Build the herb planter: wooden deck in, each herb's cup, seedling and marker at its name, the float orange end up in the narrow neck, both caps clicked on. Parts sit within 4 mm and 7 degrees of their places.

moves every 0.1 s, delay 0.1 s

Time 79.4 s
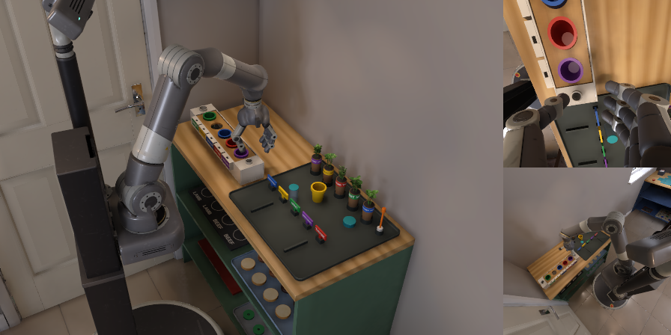C539 R505794645502600502597498524061t500456676i530540678m500541678r470540678e454676574

R533495478499518500500
R534495478500518500500
R533496478500518500500
R533496478500518500500
R533495478499518500500
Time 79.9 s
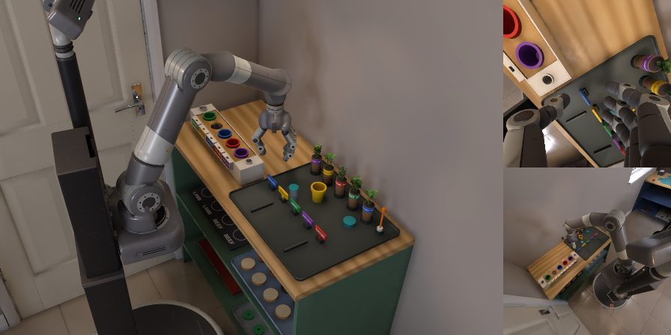C539 R524792633502600500599498488060t500457676i530540678m500541678r470540678e459678572

R533495478499518500500
R533496479500518500500
R533496478500519499500
R532495478500519499500
R530496480500518500500
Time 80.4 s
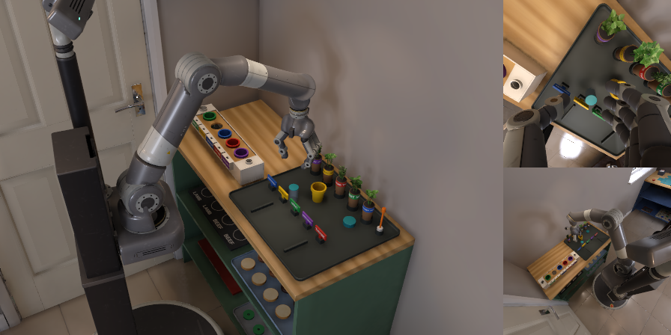C539 R542789621501600499589499454060t500457676i530540678m500541678r470540678e466681571

R527498483500518500500
R522501486499517500500
R518504488499515500500
R517516489500509499500
R517527489500503499500
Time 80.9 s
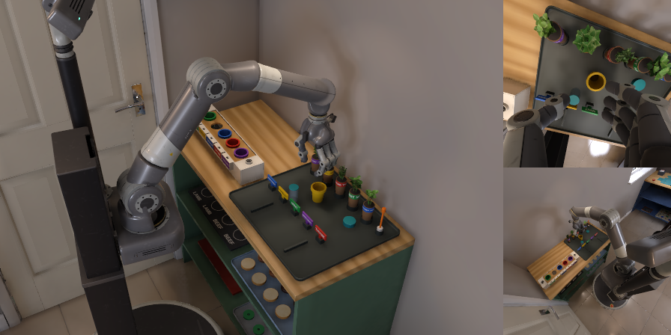C539 R557790611501600498567499426060t500457676i530540678m500541678r470540678e474686572

R511529492
R505524497
R500513499
hold
hold
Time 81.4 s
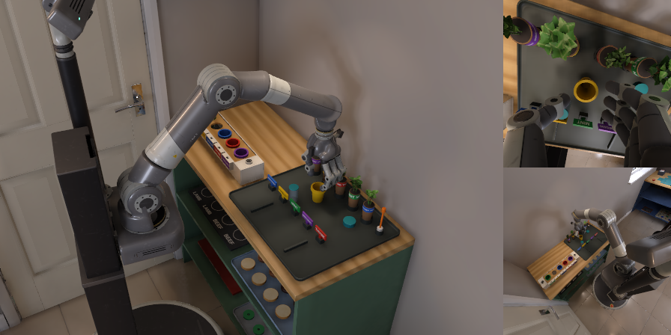C539 R561801608501600498567498425060t500457676i530540678m500541678r470540678e479690573

hold
hold
R500509500t500496499i500505500m500504499r500504500
R500518500t500495499i500506500m500505499r500505500
R500522501t500496500m500504500
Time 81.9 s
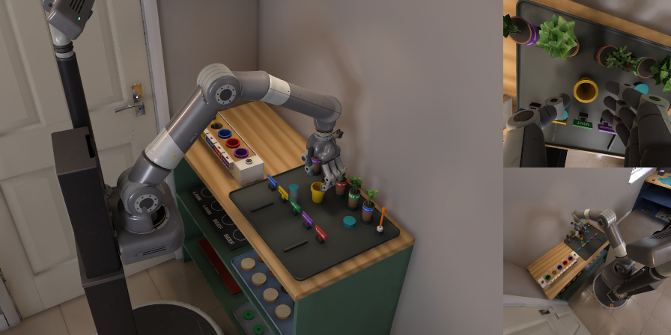C539 R561803608501600498567498425061t500457676i530541678m500541678r470541678e479690573

R500519501
R500511500
hold
hold
hold
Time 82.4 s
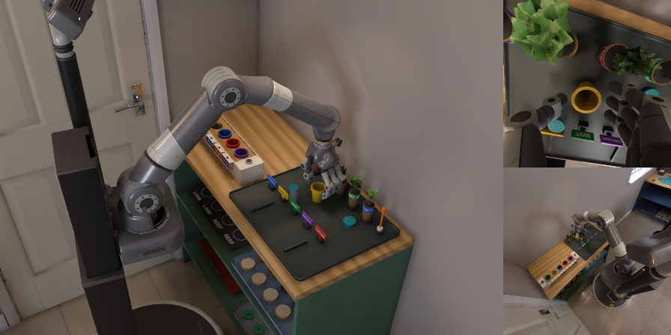C539 R561810609501600498567498426069t500452676i530545678m500545678r470545678e482693574

Rt500508500i500492500m500492500r500492500
Rt500502500i500499500m500499500r500499500
Rt500505499i500498500m500497499r500497500
Rt500505500i500495500m500495500r500495500
Ri500495500m500495500r500495500
Rt500505500i500495500m500495500r500495500
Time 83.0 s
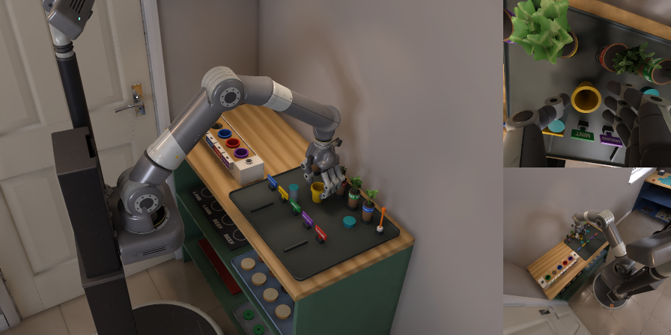C539 R561810609501600498567498426060t500458676i530542678m500541678r470541678e481693574

Rt500501500i500500501m500499500r500500501
Rt500504500i500499500m500498500r500498500
Rt500507498i500497499m500496499r500497499
Rt500510498i500495499m500495499r500495499
Rt500508498m500494499
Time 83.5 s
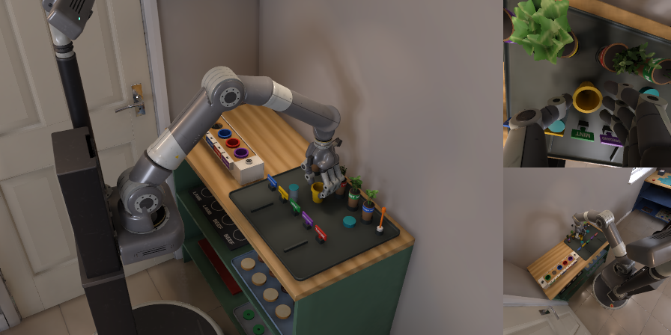C539 R561810609501600498567498426051t500463675i530536677m500538678r470535678e481693574

Rt500508499i500496500m500491499r500496500
Ri500497500m500490499
Ri500497500r500497500
Rt500506499m500491499
R500494500t500503500i500501500m500493499r500501500
R500483500t500502500
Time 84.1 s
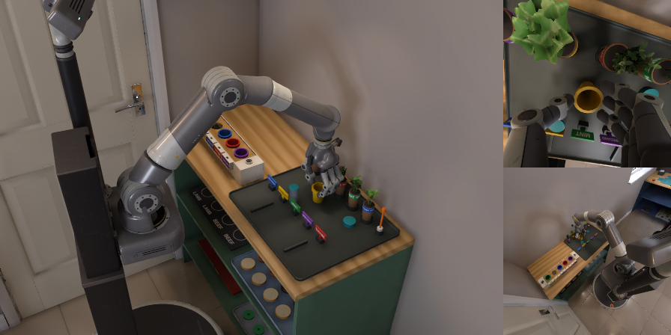C539 R561810609501600498567498426050t500465675i530531677m500539679r470530677e481693574

R499468500t500501500i500503500m500494499r500503500
R499454501t500501500
R494450506
R485453514
R479464521500496500500m500493499
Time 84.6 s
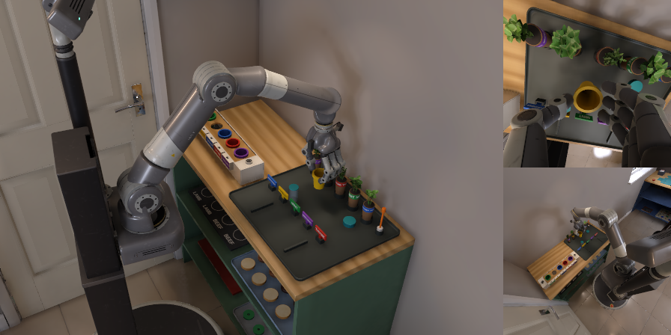C539 R560792609502600499567498425052t500463676i530534677m500538679r470533677e475687572

R478479523500489500500t500503499i500499500
R474492526500484501500t500504499r500499500
R468499532500483501500
R462501537499484500500t500505499
R461502538499484500500e488495505
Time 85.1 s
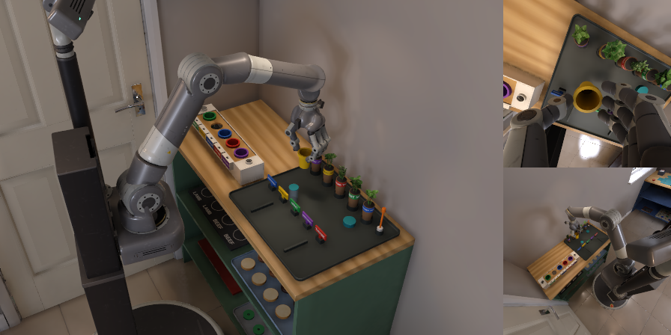C539 R544781625502600499582498443051t500463676i530533677m500538679r470532677e464681574

R461502538500484500500t500504499m500495499
R462503538501485500500
R461502539501485500500
R460502539500484501500t500503499
R461502538500484501500r500501500
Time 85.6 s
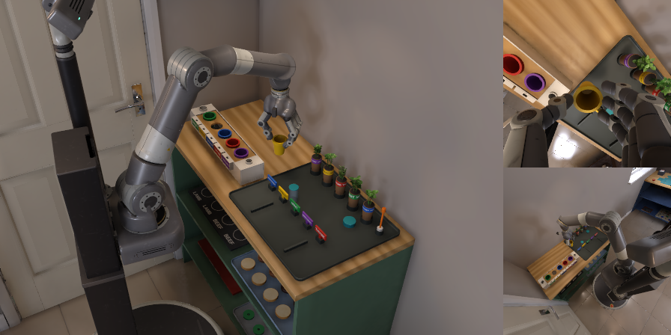C539 R524783645503600499595497468051t500463676i530533677m500538679r470532677e459679577

R462502537500485500500m500494499
R461502538500485500500t500504499m500493498r500499500
R461502538501484500500t500506499i500499500m500492499
R462503538501484500500t500507499r500498500
R462502537500485500500
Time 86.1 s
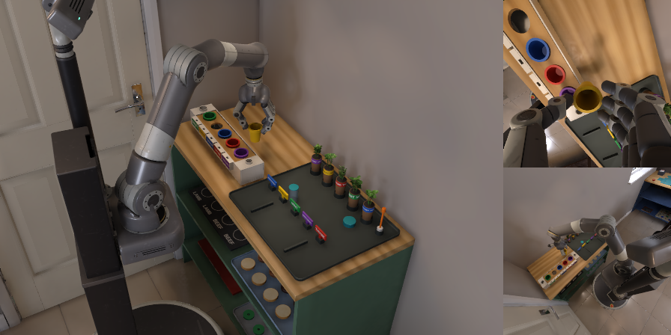C539 R501784668503600500600497501051t500463676i530533677m500537678r470532677e455682587

R461502538500485500500t500505499m500493499
R462502538501485500500t500503499m500494498r500501500
R461502538501484500500t500502500i500501501m500494499
R462502538500484500500t500501500r500502501
R464503535500485500500i500502500m500495499
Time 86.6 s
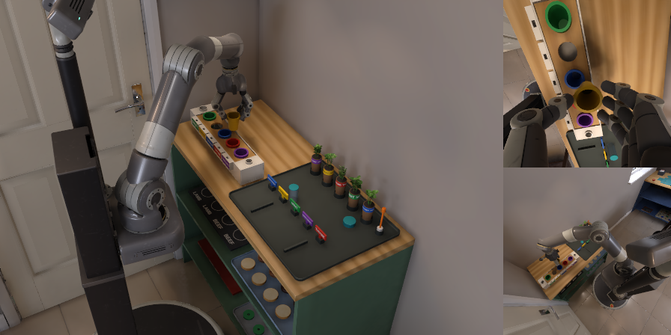C539 R479785689503600501595497530051t500463676i530533678m500538678r470532677e451688599

R469504530501486500500r500502500
R478508522501490500500
R487515512
R494516506t500504499i500499500m500494499r500499500
R498508502501500500500t500507499i500498500m500493499r500498500
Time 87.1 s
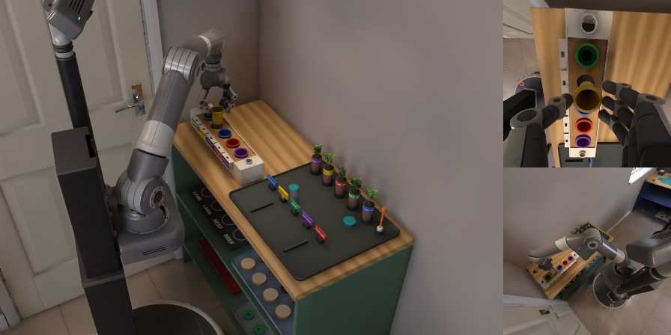C539 R466789702503600501588497547051t500462676i530534678m500538678r470534678e450693607

Ri500497500r500497500
Ri500498500
Rt500504499m500494499r500499500
Rt500503499i500501500r500501500
Rt500502499i500502500m500495499r500502500
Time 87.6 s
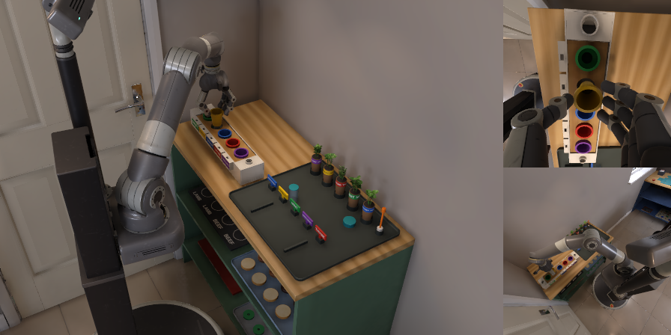C539 R466792702503600502588497547051t500463676i530532678m500538679r470531678e450694608

hold
Rt500501500r500502500
R500505499
R499514498500500499500t500504500m500493499r500499500
R499522498499500498500t500506499i500499500
R499526499t500507499r500498500e505508506
R500524499500500500500t500505499m500494499r500499500
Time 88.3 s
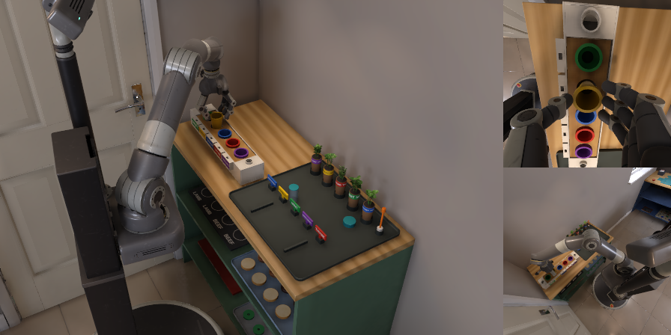C539 R466797702504600501588496547051t500463676i530534678m500537678r470533678e450695609

R501517499t500503499m500495499
R501508500i500501500r500501500
R500504500t500502499m500495499
Rr500502500
R500500499t500502500m500496499
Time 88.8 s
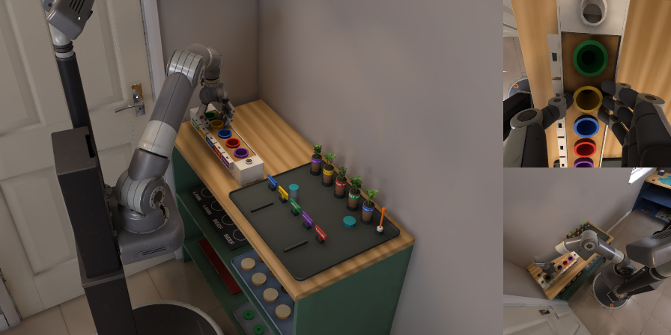C539 R466805702504600501588496547051t500463676i530534678m500538679r470532678e452697611

Rt500503500m500494499r500501500
Rt500501500m500497500r500499500
Rt500499500m500499500r500499500
Rt500498500i500502500m500501500r500501500
Rt500496500i500503500m500502500r500503500
Rt500495500i500505500m500504500r500505500
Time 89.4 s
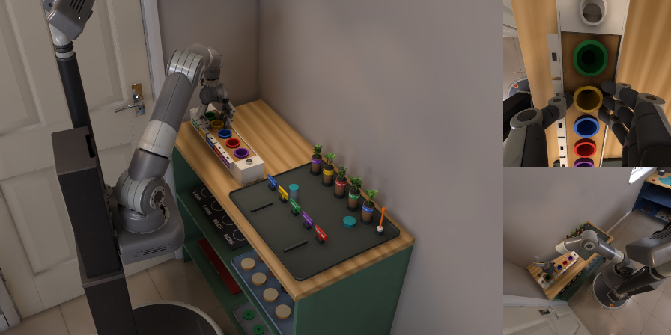C539 R466805702504600501588496547053t500463676i530534678m500539679r470533678e452697611

Rt500494500
Rt500494500m500501500
Rt500493500
hold
Rt500493501
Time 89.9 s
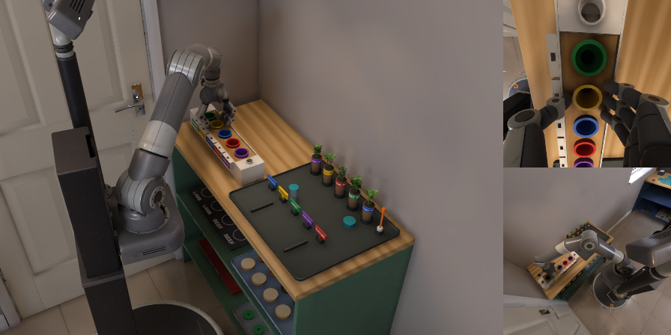C539 R466805702504600501588496547058t500460675i530539678m500542679r470538678e452697611

Rt500492501
hold
Rt500492501
Rt500492501
Rt500492501
Rt500492501
Rt500492501
Rt500492501
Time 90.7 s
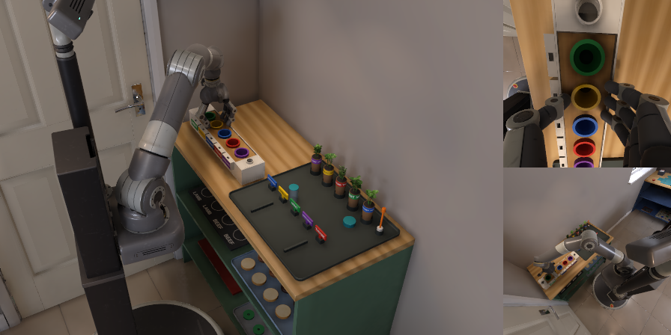C539 R466805702504600501588495547060t500458675i530539678m500542679r470538678e452697611

R498498499t500490501i500502500m500501500r500503500
R498489499m500500499
R501478497i500502500r500503500
R511468490t500499500
R523465482t500505500
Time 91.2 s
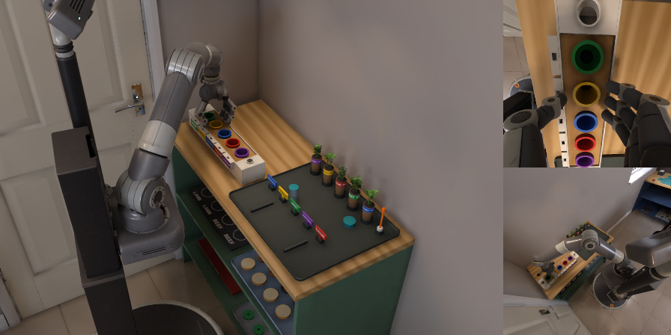C539 R466799701504600501588496547068t500450676i530540678m500541678r470540678e451694607

R533475473
R539489468t500505499
R542496466
R542497466
R541496466500499500500t500501500
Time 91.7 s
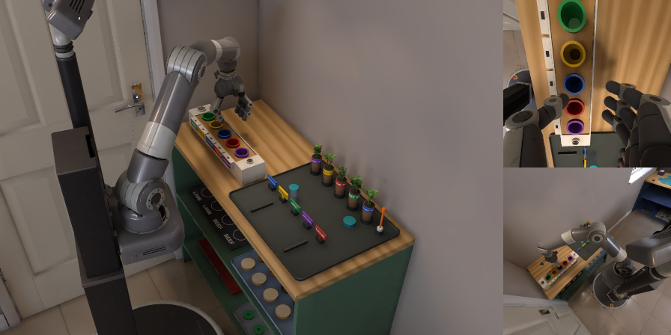C539 R486789685504600502588496547062t500456676i530541678m500541678r470541678e456686594

R541497465
R542497465
R542497466
R541496466499500501500
R541497466
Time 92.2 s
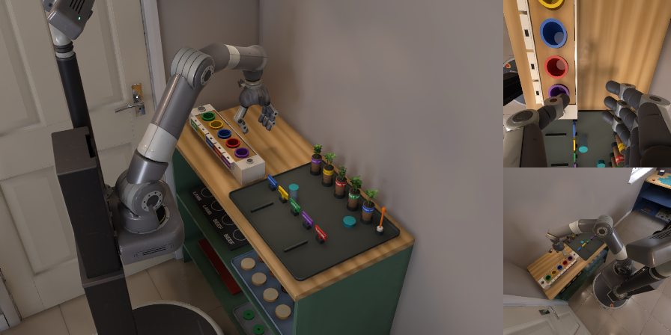C539 R507788668504600502588495548061t500456676i530541678m500541678r470541678e460683585

R542497466
R542497466
R542497466500499500500
R542497466
R541497465
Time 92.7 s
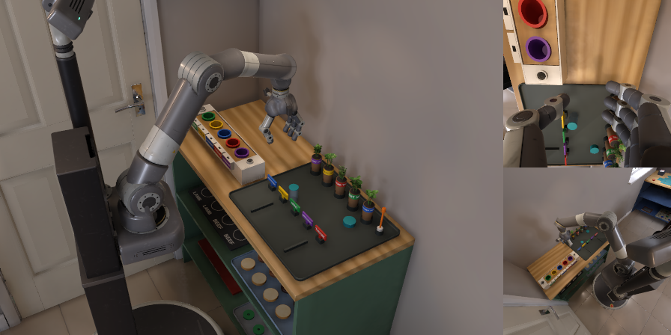C539 R530786649503600502587497548061t500456676i530541678m500541678r470541678e467684577

R541496466e516506486
R541497466
R542497465
R542497466
R542497466
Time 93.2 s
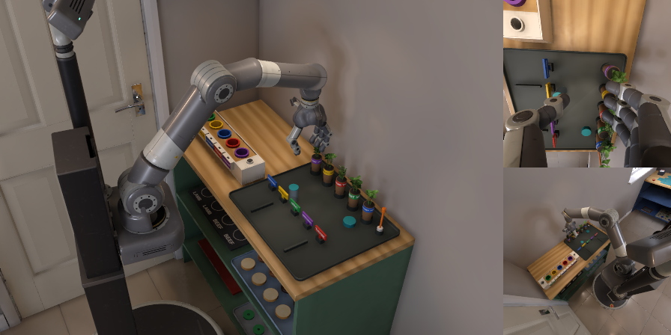C539 R553784629503600502587497549061t500456676i530541678m500541678r470541678e476687570

R542497466499499500500
R541497466
R541497466
R541497466
R538499468
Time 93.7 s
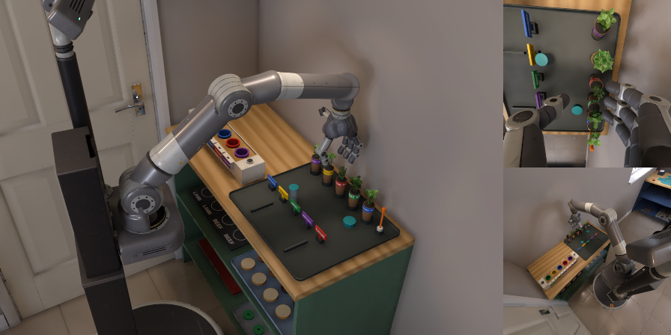C539 R576782610502600501587498550061t500456676i530541678m500541678r470541678e488696566

R533502473
R521509483
R511516491
R504512497
hold
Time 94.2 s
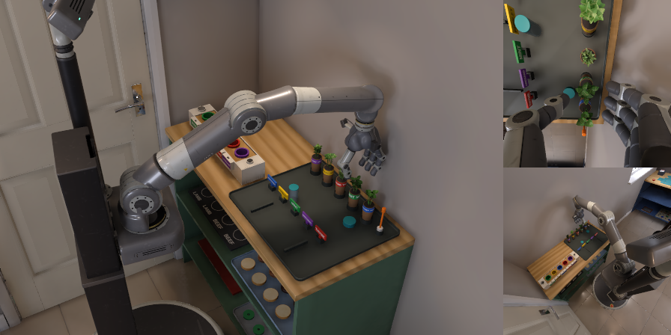C539 R591786598502600501587498550061t500456676i530541678m500541678r470541678e497707563

hold
hold
hold
R500507500
R500516500
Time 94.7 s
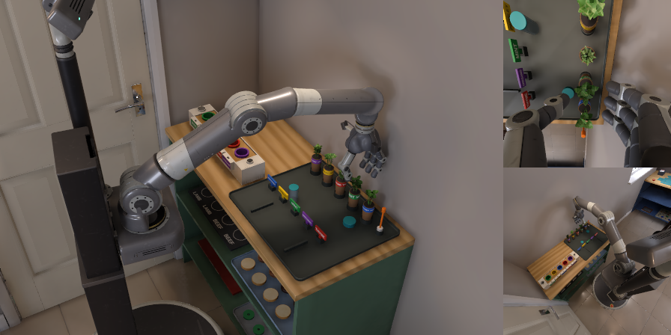C539 R591787598503600501587497550061t500456676i530541678m500541678r470541678e497707563

R500525500
R499530500501500500500
R499532500
R500531500
R500525500
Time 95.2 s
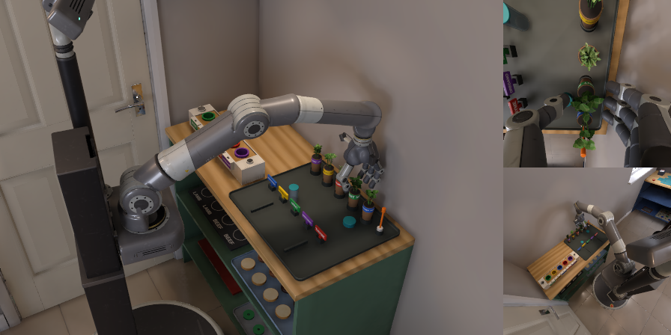C539 R591802598503600501587497550061t500456676i530541678m500541678r470541678e500711563

R500518500
R500508499
hold
R500500500
hold
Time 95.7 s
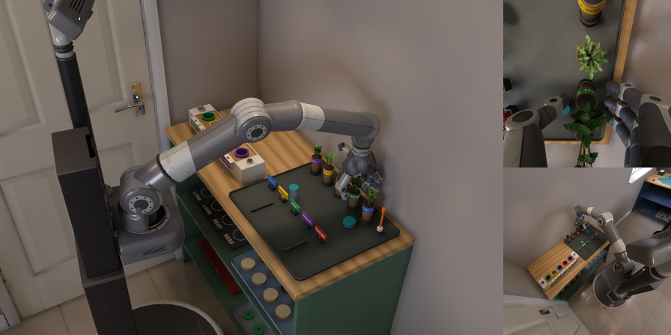C539 R591809598503600501587497550061t500456676i530541678m500541678r470541678e501712563

Rt500504500i500496500m500496500r500496500
Rt500512500i500489500m500488500r500488500
Rt500512500i500489500m500488500
Rt500512500i500489500m500488500r500489500
Rt500502500i500499500m500499500r500499500
Rt500505499i500498500m500498500r500498500
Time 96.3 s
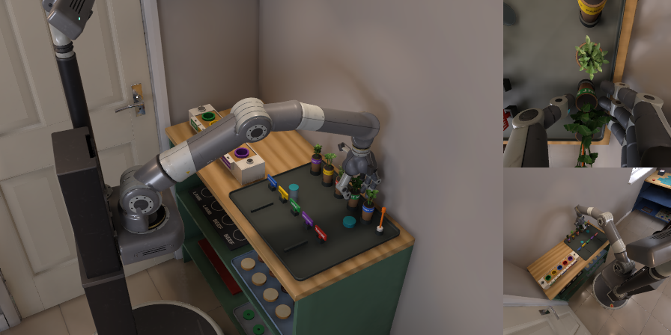C539 R591809598503600501587497550039t500467676i530530678m500530678r470529678e501712563

Rt500505498i500498499m500498499r500498499
Rt500506498m500496499
Rt500504499i500497500
hold
Rm500496499
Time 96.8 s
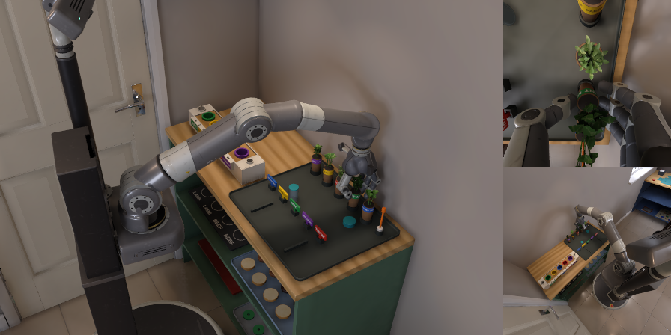C539 R591809598503600501587497550034t500471675i530526677m500529678r470527677e501712563

R500498500r500499500
R500488500m500495499
R500475500
R499460500t500503500
R499450500r500499501
R499445501t500504499
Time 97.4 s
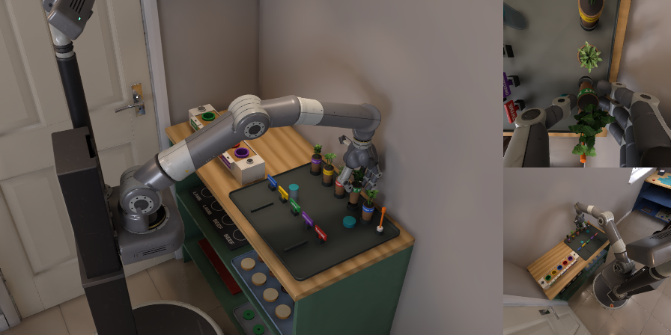C539 R591796598503600502587497550034t500471675i530526677m500529678r470526677e498707563

R497446503i500499500r500499500
R488452511m500495499r500499500e491489503
R478460520t500504499e485483504
R468476528m500494499
R462491534
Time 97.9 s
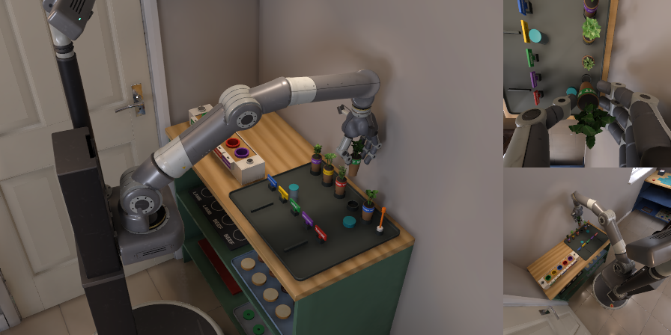C539 R586771603503600502587496550034t500472675i530525677m500529678r470525677e492701564

R460501536
R460505536
R459506536
R459505537
R459505537501501500500
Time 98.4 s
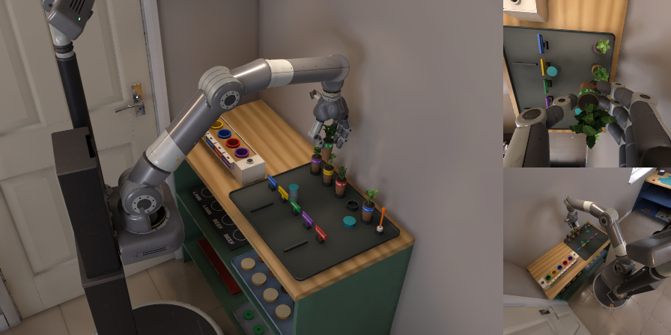C539 R562771624503600501587497549034t500472675i530525677m500529678r470525678e477688570

R460505536
R460505535
R460505536
R460505536
R460505536
